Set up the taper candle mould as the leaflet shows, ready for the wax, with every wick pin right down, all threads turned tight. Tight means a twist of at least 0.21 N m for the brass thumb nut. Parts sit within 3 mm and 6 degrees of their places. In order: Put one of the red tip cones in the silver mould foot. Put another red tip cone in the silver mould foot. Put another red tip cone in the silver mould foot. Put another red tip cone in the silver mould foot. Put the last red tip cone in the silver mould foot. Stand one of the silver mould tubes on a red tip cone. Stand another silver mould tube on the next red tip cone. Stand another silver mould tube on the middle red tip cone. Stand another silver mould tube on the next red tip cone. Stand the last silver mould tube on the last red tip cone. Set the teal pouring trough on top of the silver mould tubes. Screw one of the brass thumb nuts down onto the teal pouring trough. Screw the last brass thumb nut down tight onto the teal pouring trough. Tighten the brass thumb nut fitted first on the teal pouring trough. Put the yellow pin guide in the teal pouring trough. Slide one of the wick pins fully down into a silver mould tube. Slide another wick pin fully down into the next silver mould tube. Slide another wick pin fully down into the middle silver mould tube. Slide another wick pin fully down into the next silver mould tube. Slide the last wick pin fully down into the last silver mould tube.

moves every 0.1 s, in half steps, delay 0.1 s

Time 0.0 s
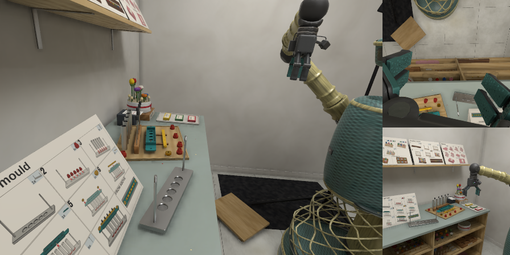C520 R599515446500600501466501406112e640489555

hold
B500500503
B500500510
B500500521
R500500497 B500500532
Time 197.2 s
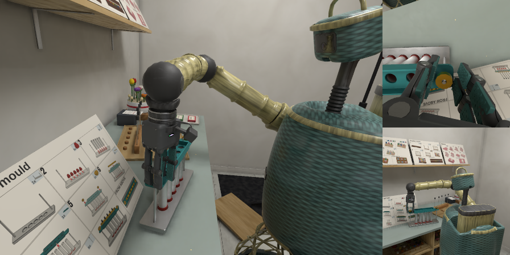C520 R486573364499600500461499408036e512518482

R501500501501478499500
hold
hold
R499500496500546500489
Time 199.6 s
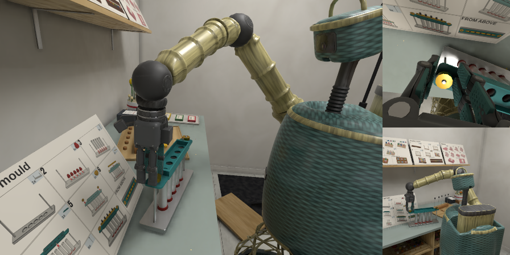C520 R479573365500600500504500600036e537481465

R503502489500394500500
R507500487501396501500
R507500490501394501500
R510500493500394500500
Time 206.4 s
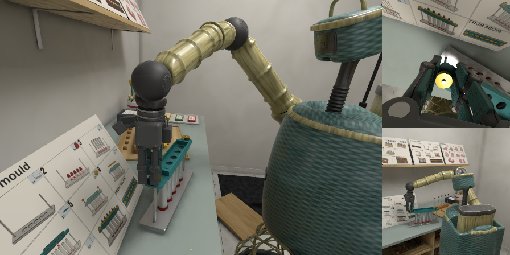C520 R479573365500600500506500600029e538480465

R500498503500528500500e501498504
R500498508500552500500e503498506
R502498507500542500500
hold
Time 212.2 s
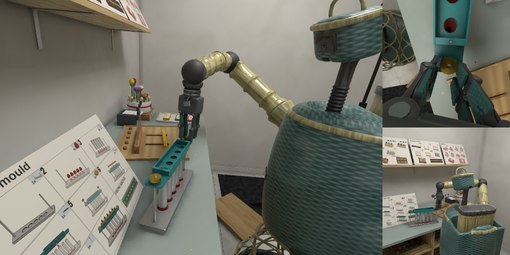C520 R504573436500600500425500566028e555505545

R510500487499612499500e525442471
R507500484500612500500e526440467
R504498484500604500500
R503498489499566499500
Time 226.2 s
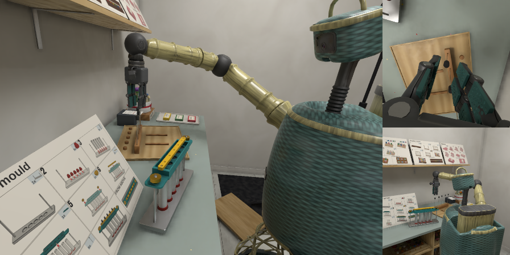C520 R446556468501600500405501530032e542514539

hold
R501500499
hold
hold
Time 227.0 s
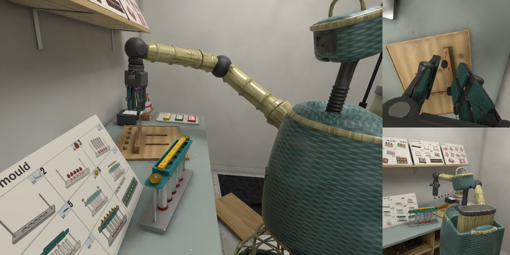C520 R447561467499600503405498530032e542515540

R504536496
R500530500
R499524501
R500512500
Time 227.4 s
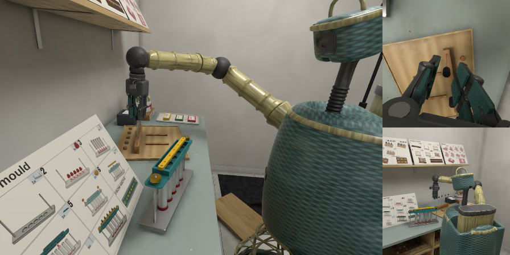C520 R447568467498600504405497530032e542517541

R501504499
hold
R500498500500500500468
R500498500
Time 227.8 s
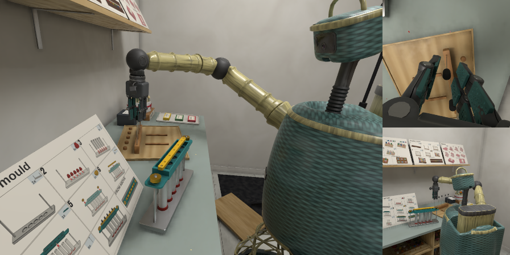C520 R447568467498600503405497530027e542517541

hold
hold
hold
hold
R501488499
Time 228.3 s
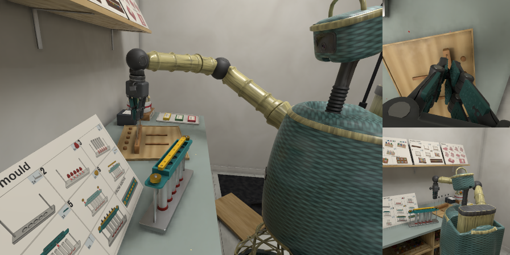C520 R447568467498600503405497530008e542517541

R501468499e501492496
R500454497e501486493
R500454497e501484490
R500460497
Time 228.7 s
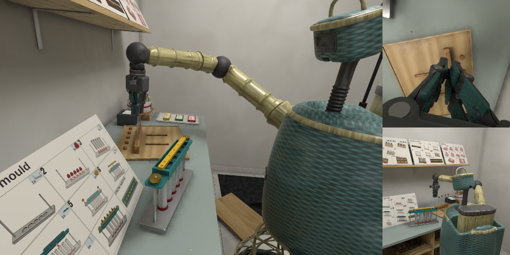C520 R447560467498600503405497530008e542514540

R501470499
R501482499
hold
R499498499
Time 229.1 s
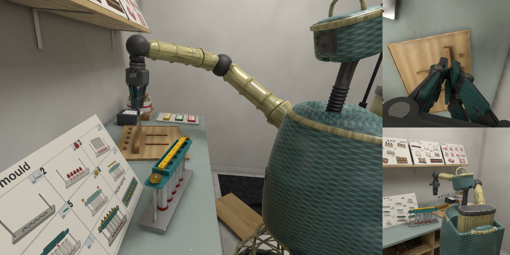C520 R447556467498600503405497530008e543513539

hold
hold
R506472494
R515442487
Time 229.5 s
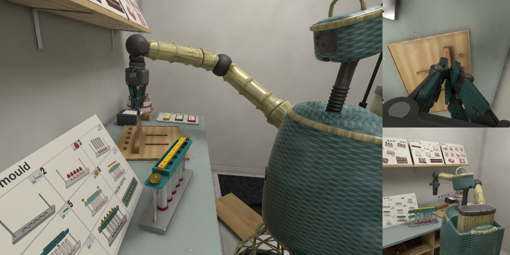C520 R447554466499600503405498530008e543512538

R532424473500502500500
R548424460
R556428448
R561434443
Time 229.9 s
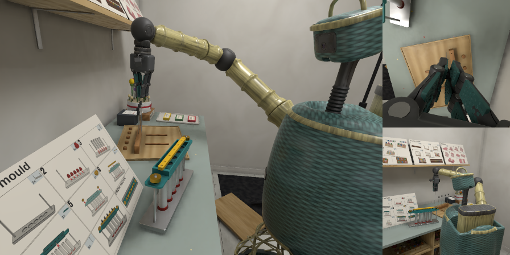C520 R457538458498600503405497531008e547503535

R563440441
R564442440
R564444437
R566450433e511468477
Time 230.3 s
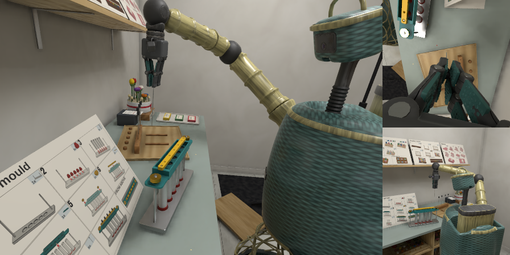C520 R471525445498600504405497531008e551494530

R568456430497500497500
R568466430497498497500
R568482427497496497500
R568500424497496497500
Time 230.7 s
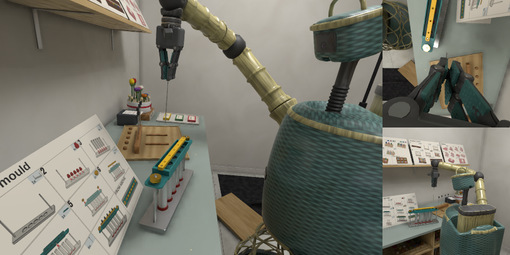C520 R486518430499600503405498530008e554488525

R560514436497496497500
R549522450
R531524466497498497500
R518522479
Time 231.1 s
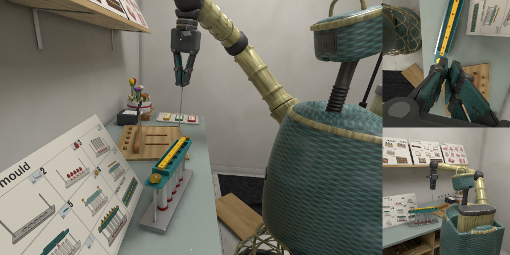C520 R496522419500600502404500528008e554485522

R507514490
hold
R500502500
hold
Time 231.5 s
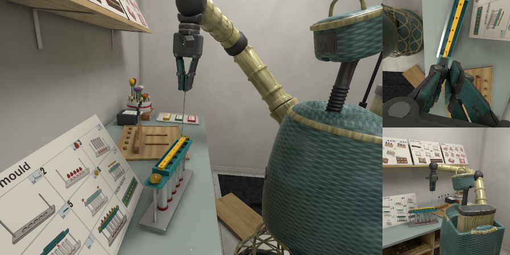C520 R497524418501600501404500528008e554486522

R500500500
hold
R500504500
R500512500
R500518500
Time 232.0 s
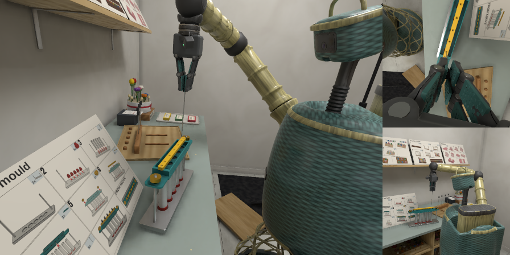C520 R497525418501600501404500528008e554486523

R500516500
R500512500
R500510500
R500510500
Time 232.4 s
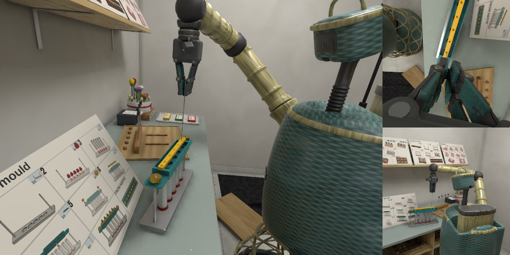C520 R497528418501600501404500528008e553487523

R500510500
R500508500
R500504500
hold
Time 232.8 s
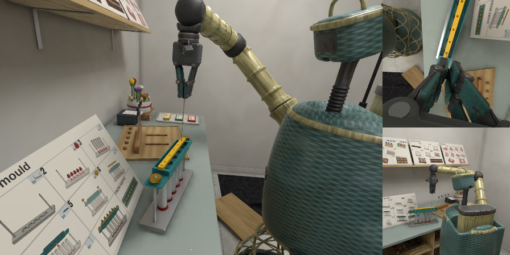C520 R497530418501600501404501528008e553488524

hold
R500524500
R500552500
R500574500
R500586500
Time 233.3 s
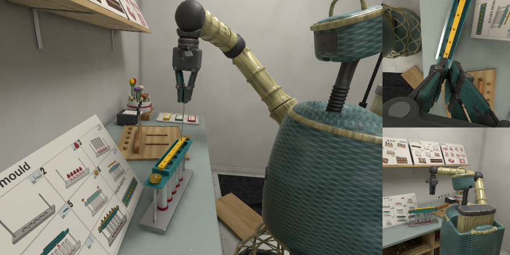C520 R497537418501600501404500528008e551490526

R500592500e478536517
R500588500
R500578500
R503562500
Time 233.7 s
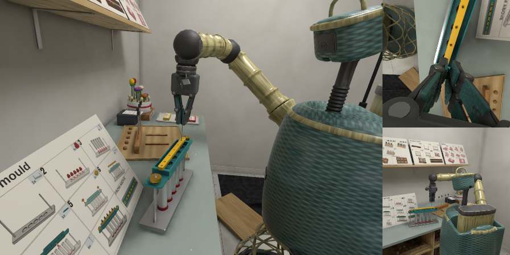C520 R497556419501600501404501528008e546497528

R503548500
R500536500
R500528500
R500520500500500500500
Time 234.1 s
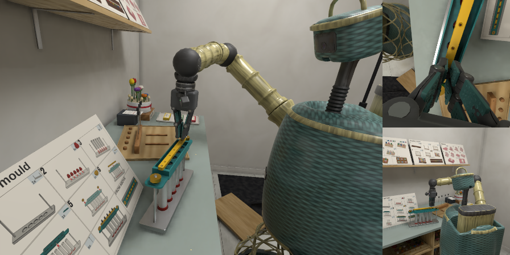C520 R497566419501600501404500528008e544500529

R500510500
hold
hold
R500506500500500500515
R500504500
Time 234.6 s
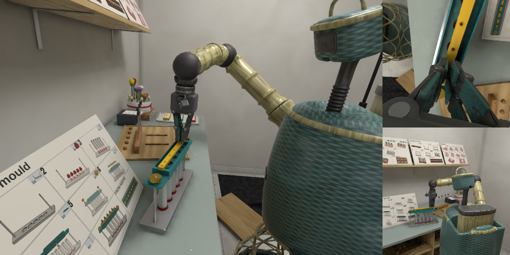C520 R497567419501600501404500528008e544500529

hold
hold
R501498499
hold
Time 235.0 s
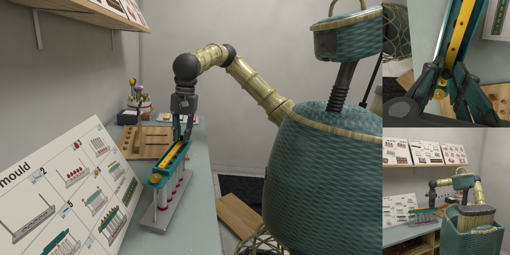C520 R497568419501600501404500528023e544500529

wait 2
R499472501
R494444506500500500509
R482432524
R467438546500502500500
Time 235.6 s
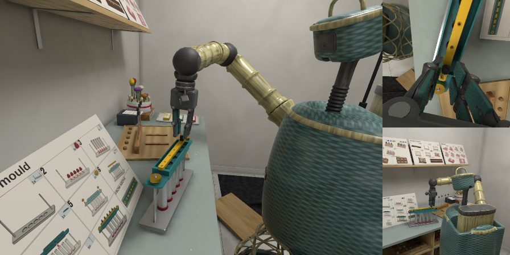C520 R497560420500600501404500528031e547498530

R450450566
R442462577501504501500
R436470580e509518528
R435474581
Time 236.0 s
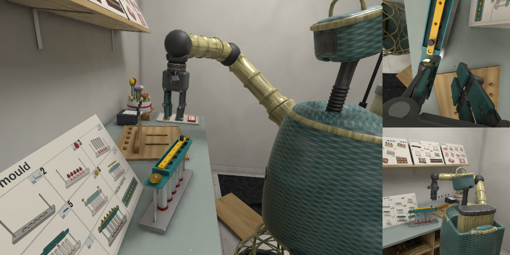C520 R485550434500600501404500530032e551500536

R433480583
R433486583
R433492583
R432500581
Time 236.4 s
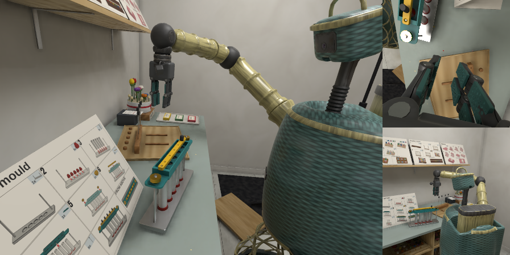C520 R471546452500600500404500530032e552504541

R432506581
R432514581
R433522580
R435528576501502501500
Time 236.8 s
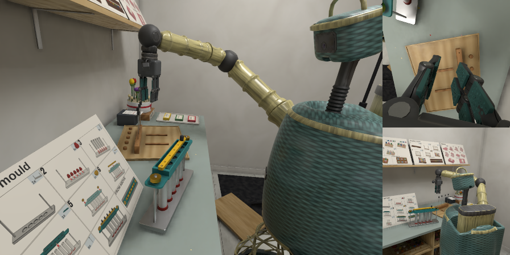C520 R456547470500600500404500529032e550509543

R444534566
R455536551
R469532534e489528509
R482528519500502500500e492522506
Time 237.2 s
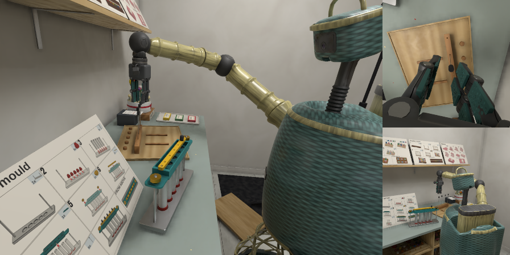C520 R445554483500600500405500530032e547515545

R493516507
hold
hold
hold
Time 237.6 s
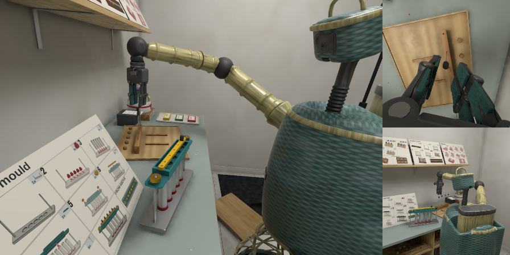C520 R444556484500600500405500531032e547516545

hold
hold
R501520501500498503500
R503540503499498504500
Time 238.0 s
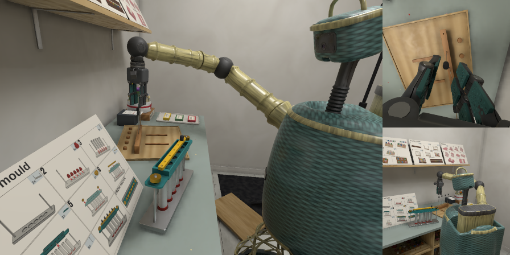C520 R444558484500600500405500531032e547517546

R503544503
R500534500
R500526497
R501522499
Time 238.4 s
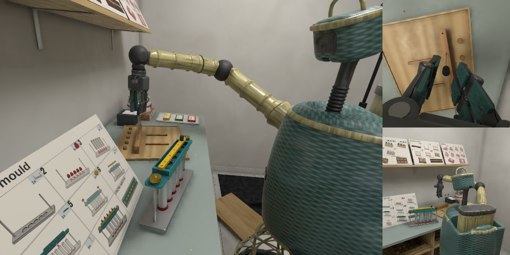C520 R444566485499600499405499530032e547520548

R500514500
hold
hold
R501498499500500500468
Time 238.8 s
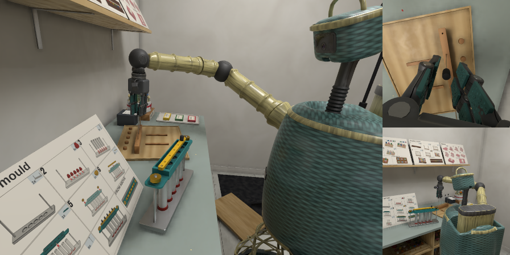C520 R444568485499600499405499530032e547521549

hold
hold
hold
hold
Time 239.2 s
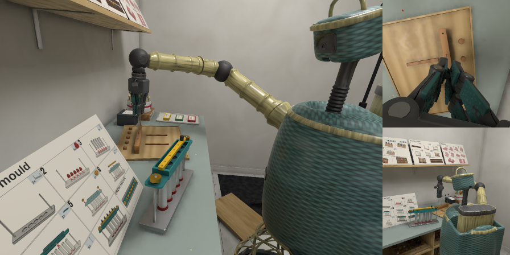C520 R444568485499600499405499530008e547521549

hold
R500496500
R500478500
R500460500
R501452499
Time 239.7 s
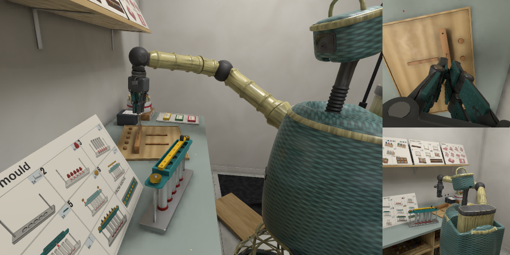C520 R444564485499600499405499530008e547519548

R501456499
R500464500
R500476500
R500488500
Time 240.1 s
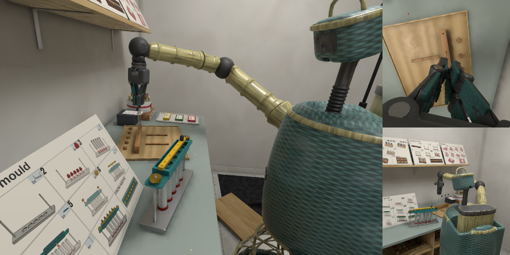C520 R444556485498600499405499530008e548516546

hold
hold
hold
R507472490
R514446480
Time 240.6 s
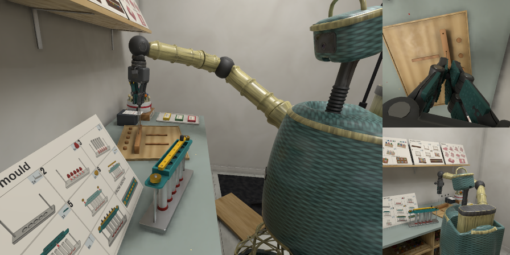C520 R444555485499600499405499530008e548515546

R526432459
R537434439501500499500
R544440429
R547446423501498499500e502468475
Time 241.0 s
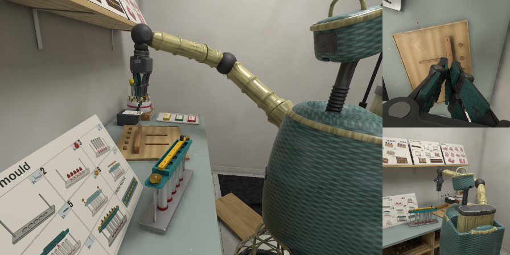C520 R451541475499600500405499530008e550507541

R548450422
R547454420
R550454420
R550454420
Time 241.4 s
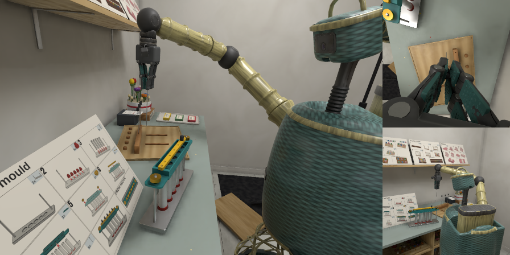C520 R461531458499600501405499530008e551499535

R550456420
R551460419
R554460419
R554462419
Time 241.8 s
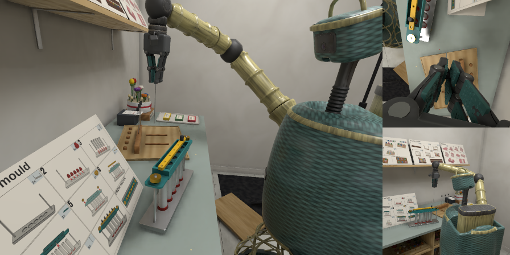C520 R473522441499600501405499530008e552491527

R554468419
R554476419499498499500
R556492417
R553508420500498497500
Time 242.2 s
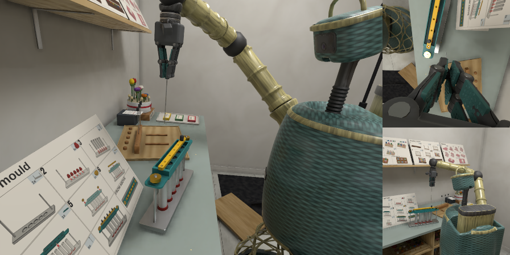C520 R485516423499600501404499529008e553484518

R544522432500498497500
R535532447499498499500
R522534469499498499500e486508495
R511528486
